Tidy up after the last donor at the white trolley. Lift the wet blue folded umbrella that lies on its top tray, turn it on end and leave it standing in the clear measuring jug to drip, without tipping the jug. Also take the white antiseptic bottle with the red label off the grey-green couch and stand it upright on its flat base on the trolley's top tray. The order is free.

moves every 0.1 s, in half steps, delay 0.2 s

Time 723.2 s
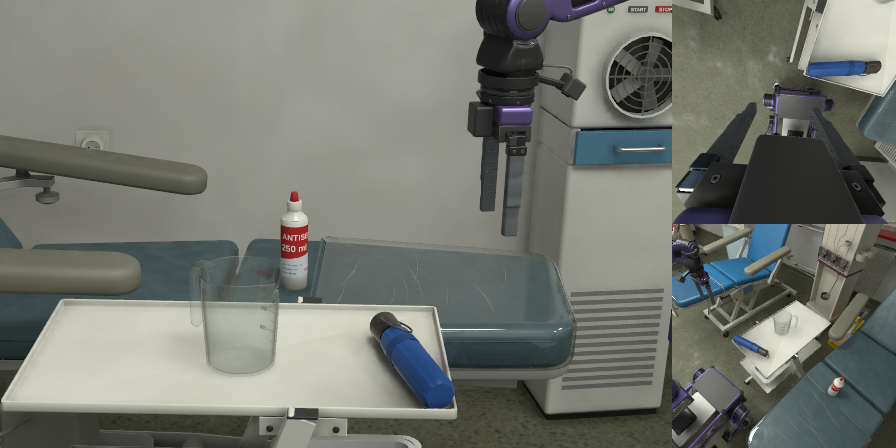C519 R552608565501600499485501599080e630532604

hold
R497504509501502502500
R491508526502504503500
R486514541502506506500
R483518550503508508500
R477522566504512509500
R470530585505516511500
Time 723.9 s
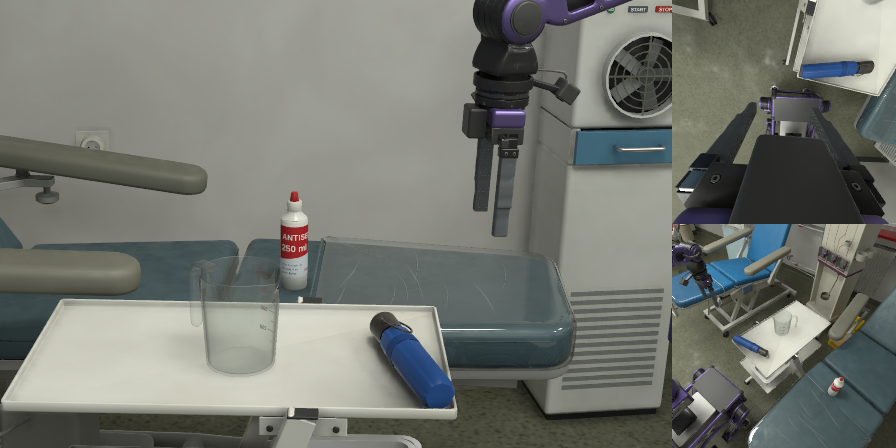C519 R549611573497600501489499599080e631531606

R467534597507516514500
R464536601507516514500
R464536604506518516500
R464536604506518516500
R465534603508518516500
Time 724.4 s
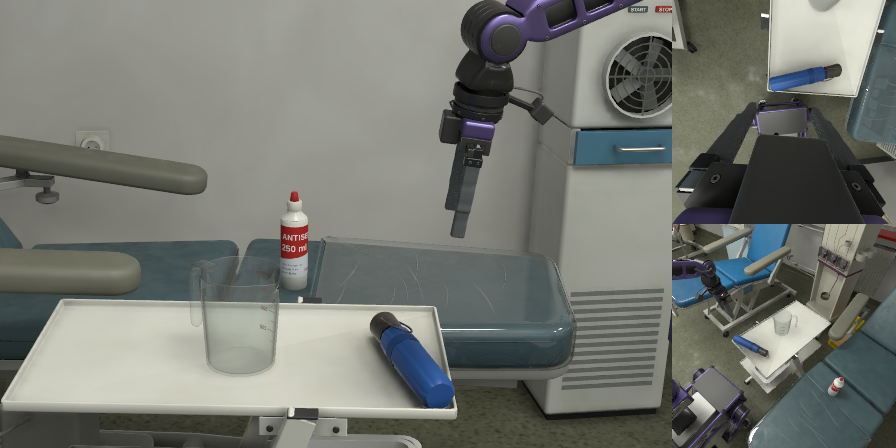C519 R540620599485599508506493600080e632531610

R465536603508518516500
R465536603506518516500
R465536603506518516500
R465536603508518516500
R465534603508518516500
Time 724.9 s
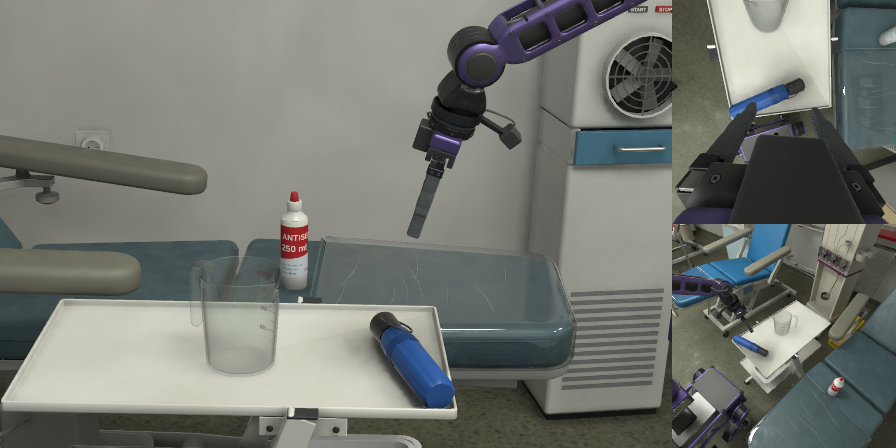C519 R530630627473595517524490597080e627532612

R464534601507518514500
R465534603507518514500
R465534603507518517500
R465534603507518517500
R465534603507518514500
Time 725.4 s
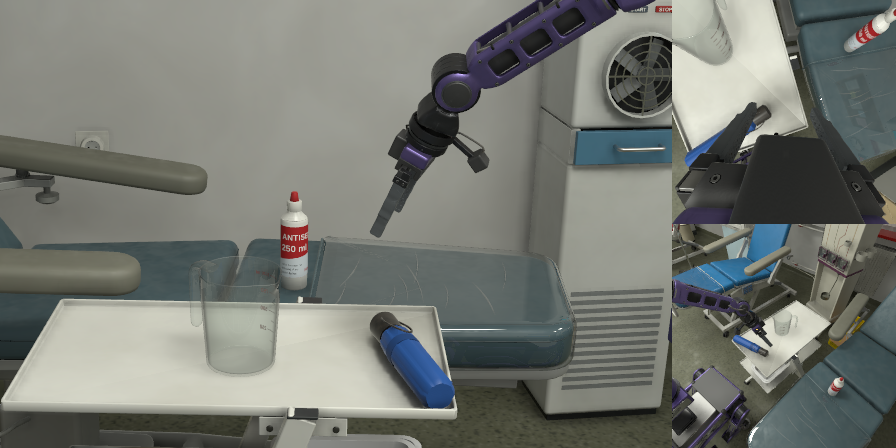C519 R521640655464589528541488590080e615536616

R467534604507516514500
R467534604506516516500
R465534603507518517500
R467534602508518516500
R467534602507518514500
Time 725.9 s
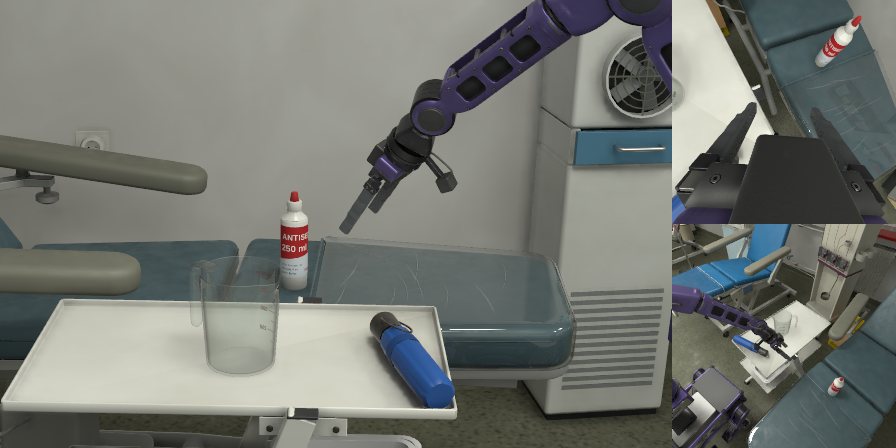C519 R511649683458582540557490581080e600545622

R467534604506518516500
R465534603507518517500
R467534602508518516500
R467534602507518514500
R472530591506516513500
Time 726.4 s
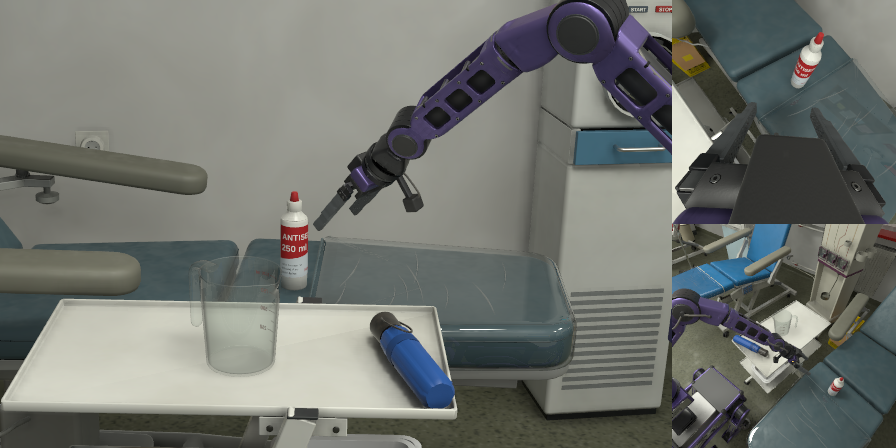C519 R502659711455573552571494570080e584561631

R477524573506512513500
R483516550504508509500
R490510531503506505500
R493506522502504503500
R492506517502502503500
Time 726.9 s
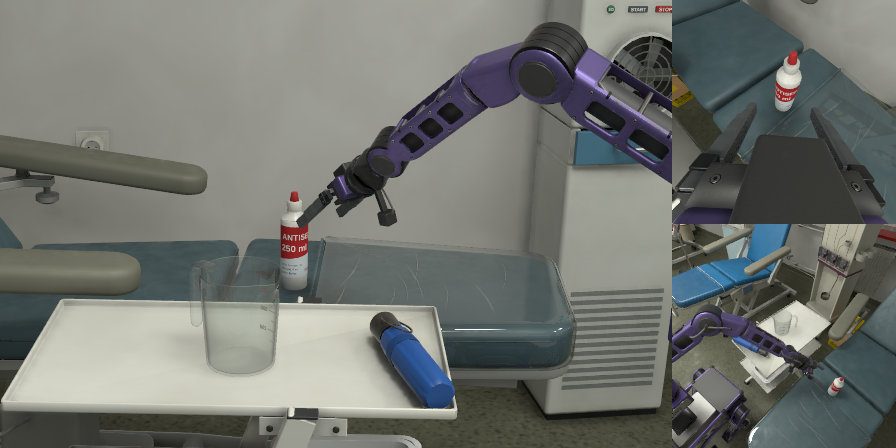C519 R497665729455566560579498561080e577574638

R496504519502502503500
R494506516501504502500
R496506512
R497502507
R501500502501500502500
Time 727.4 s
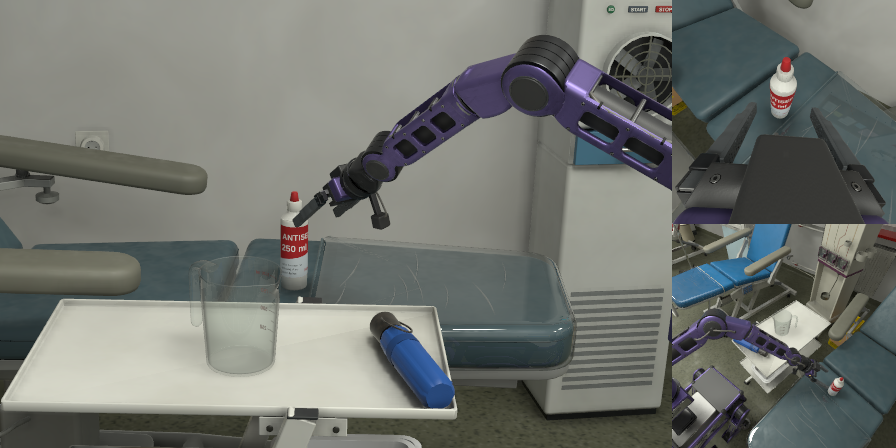C519 R495666733455565562581499559080e575579640

R500500500
hold
R492510510
R479524526
R469538540
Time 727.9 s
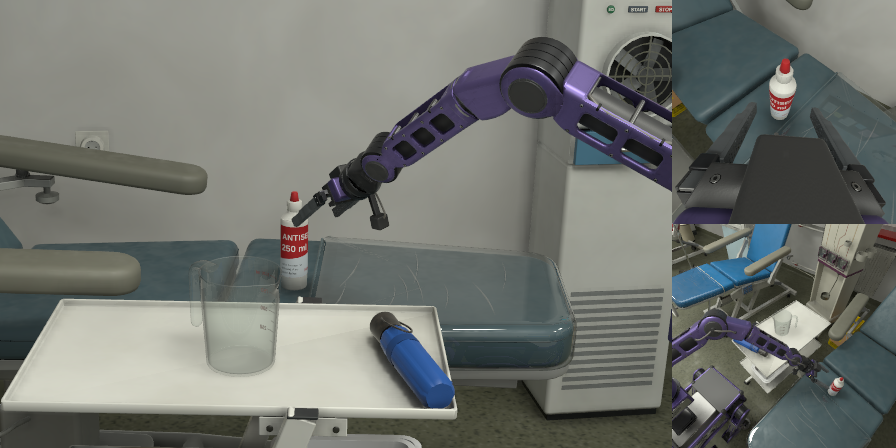C519 R494667734455564562580500559080e574580640

R464542546498500501500
R462544547
R462544547
R466538540
R477528530
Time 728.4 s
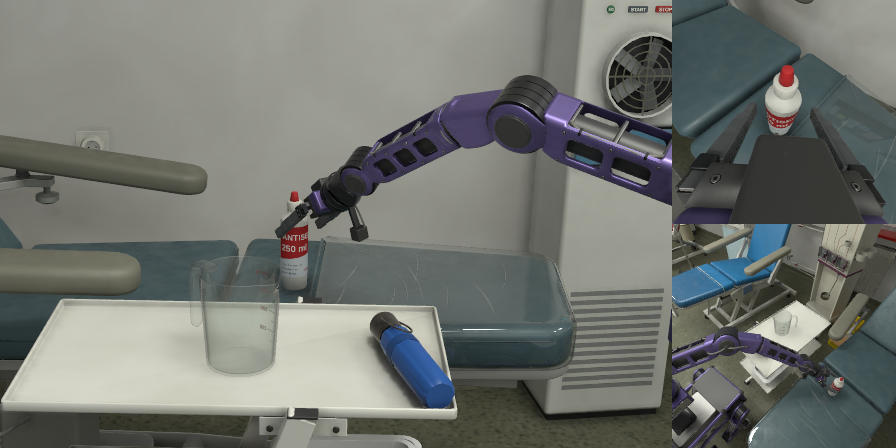C519 R484679747455565561581500559080e572600653

R487514516
hold
R498500501
R500498500500500500467
R500500500
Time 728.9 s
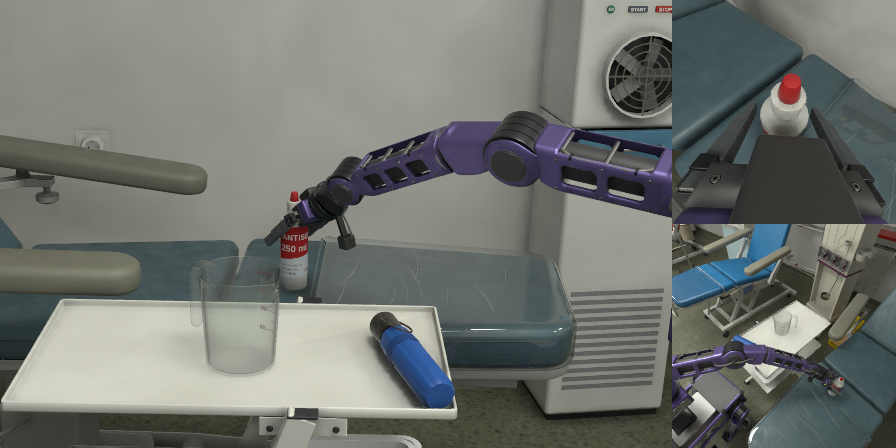C519 R481682750455564561581500559080e573610658

R498500501
hold
hold
hold
hold
hold
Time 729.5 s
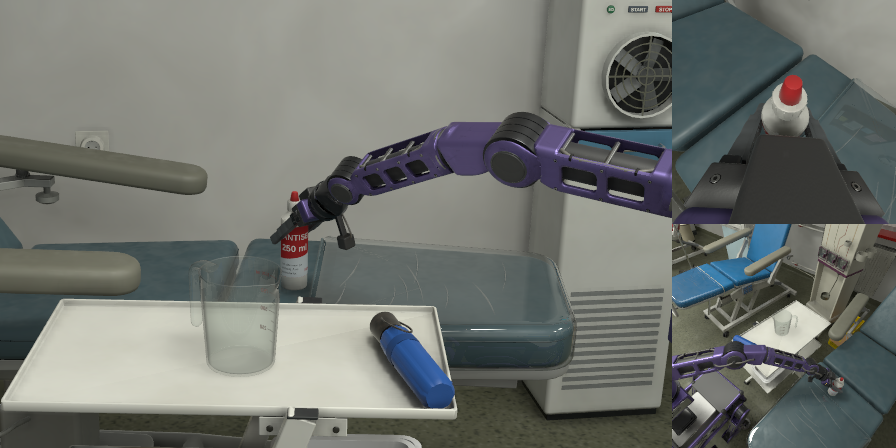C519 R481682751455565561581500559050e573611658

R500474500500500500492
R500448493500498500500
R499424469501494502500
R500422447500488500500
R501428427500484500500
R502440414500482500500
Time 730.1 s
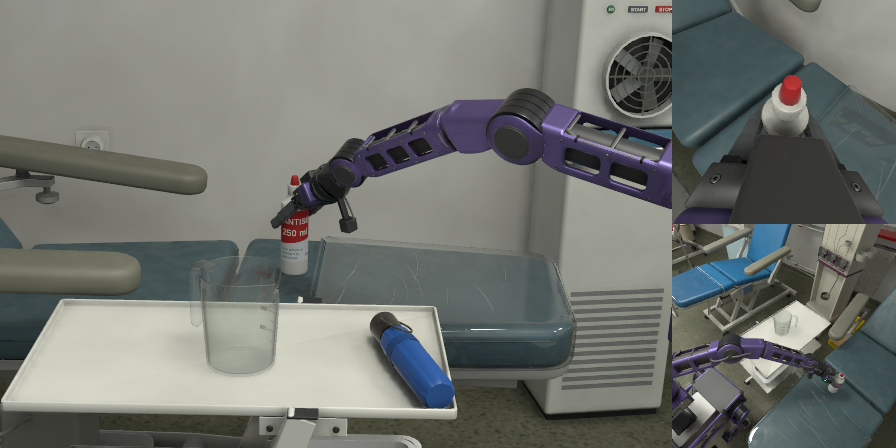C519 R481669745452564559578500563050e574595654

R502448407502482499500
R502448407501480497500
R501452405499480498500
R503456404500480500500
R502464400500480500500
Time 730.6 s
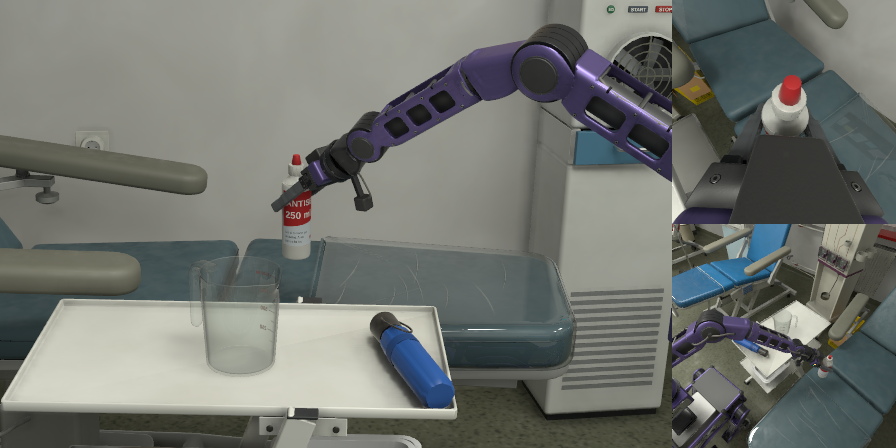C519 R482654720442564550565500576050e581570643

R502472400500480500500
R503482397499478498500
R503490394499476498500
R503500394500476500500
R502508392500478500500
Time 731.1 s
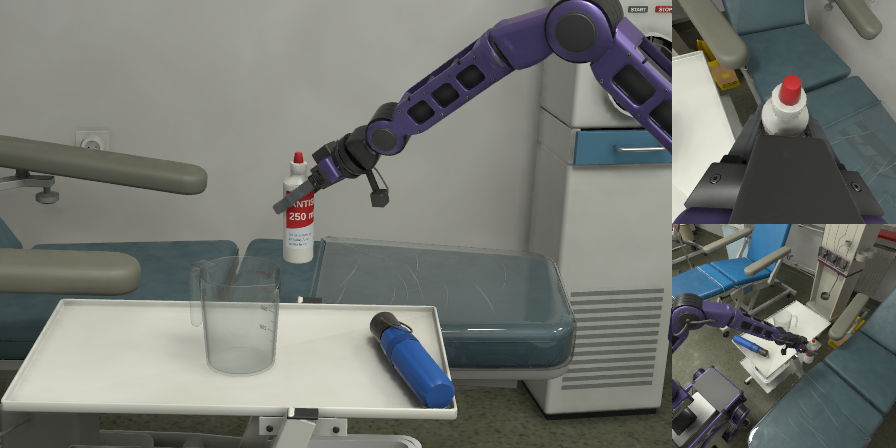C519 R483648692434564538549499587050e589557634

R502518395500478500500
R502524400500478500500
R503524411500482500500
R503520426500484500500
R503514450499490498500
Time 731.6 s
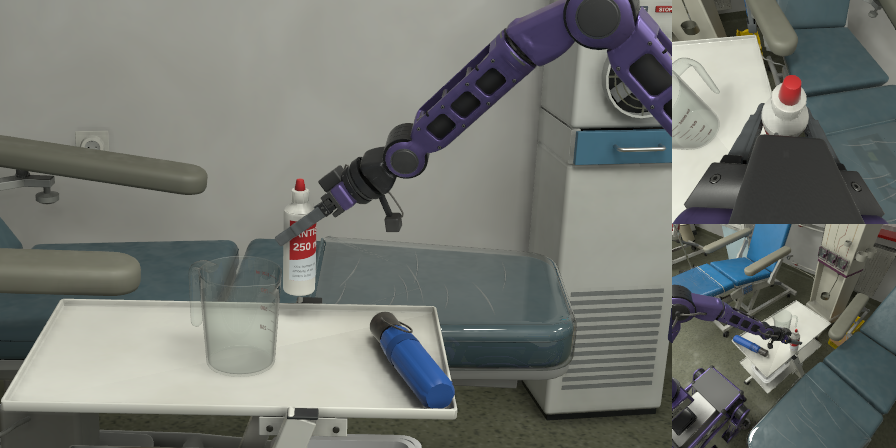C519 R484653665427564524531499595050e592553627

R503508472499494498500
R502502484
R501500497
hold
hold
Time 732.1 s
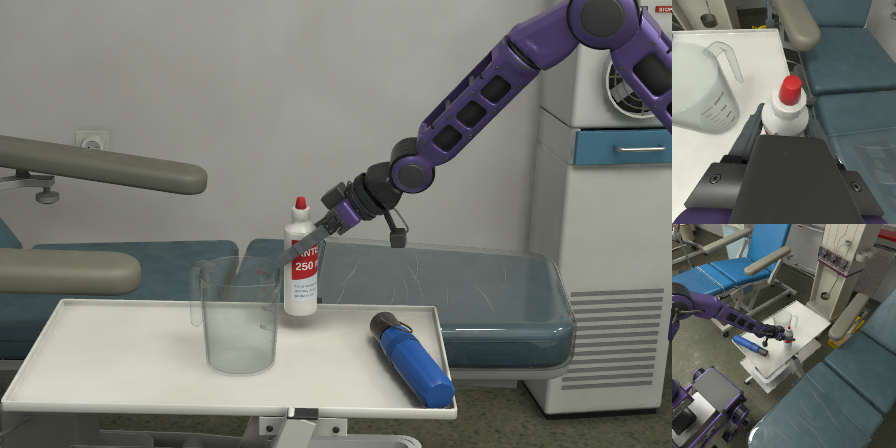C519 R484655657426565520525499597050e592552625

R503512501
R503526501
R500532500499500498500e482516498
R499524498e485514496
R502514499
R501506502500500500530
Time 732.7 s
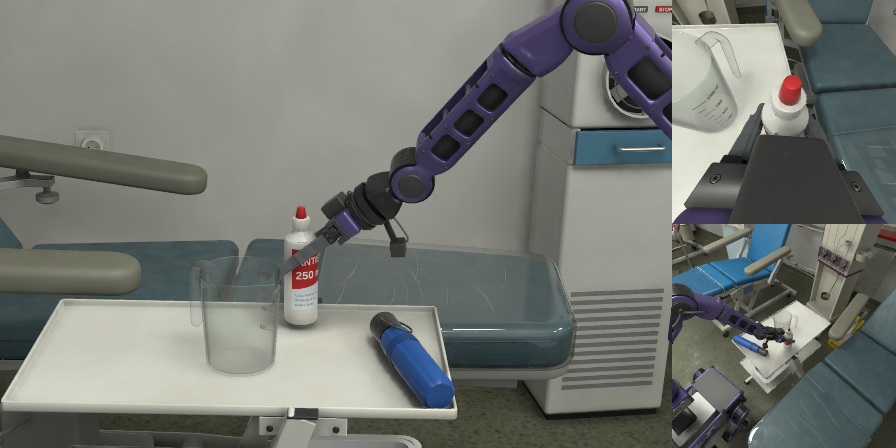C519 R484660657427565520525500597050e588555625

hold
hold
hold
hold
hold
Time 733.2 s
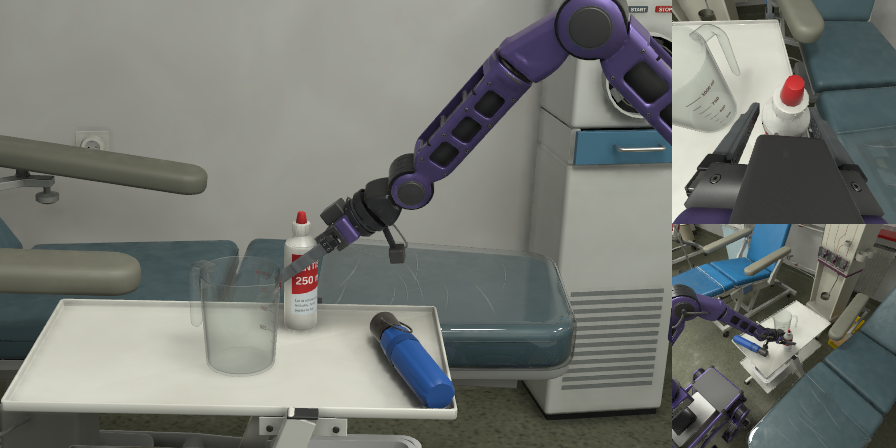C519 R485662658427565519525500597080e588556625

hold
hold
R522482493
R544462487
R564448476
R572450471
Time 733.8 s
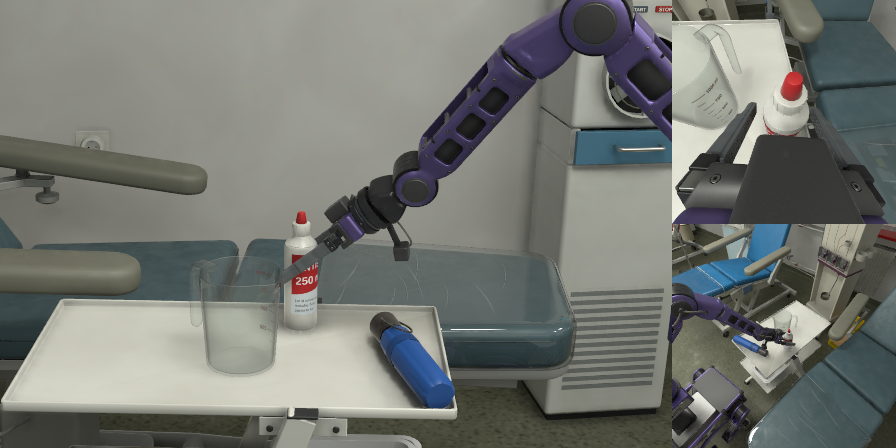C519 R489658656427565520525500597080e592552624

R562462470493510493500
R545484477486522486500
R533498478483526482500
R529500478482528481500
R528504477482530481500
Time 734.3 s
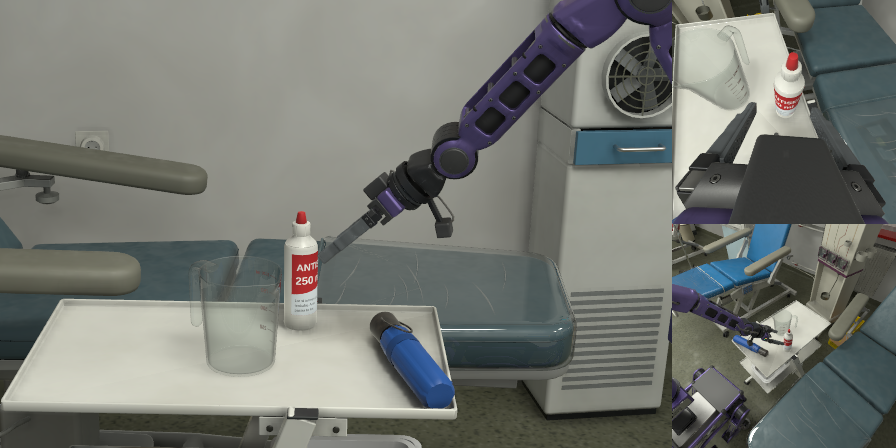C519 R504650649435573522537505593080e605542615

R528508474482528481500
R528508474481528482500
R528508474481530482500
R529508471482528481500
R529508471482528481500
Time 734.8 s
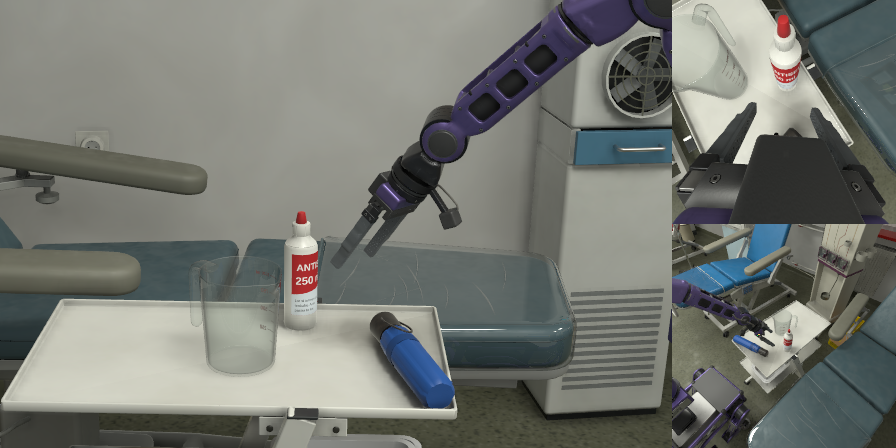C519 R512652642455586523562512577080e605542605

R530508473482528481500
R530510470482528481500
R528508469481528482500
R528508469481528482500
R528506469481528479500
